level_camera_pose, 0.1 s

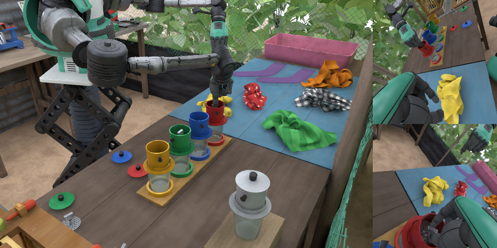R 95 489 968, -1 100 -1, 9 2 100, 0, tips 14 38 124, 17 56 125, 7 43 66, -10 41 58, -21 40 53. L 117 429 1338, 0 100 0, 6 0 100, 5, tips 15 -32 124, 15 -61 125, 6 -44 74, -10 -40 66, -21 -39 60. Base. Camera 649, -1 51 86, 100 1 0
R524622492499600499509502600000t500500500i500500500m500500500r500500500l500500500 L529607584500600500506500600005t500500500i500500500m500500500r500500500l500500500 B500500500

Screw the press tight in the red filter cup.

R524623492499600499551501586000t502511496i501490496m500500497r500501499l500501498 Li500499500
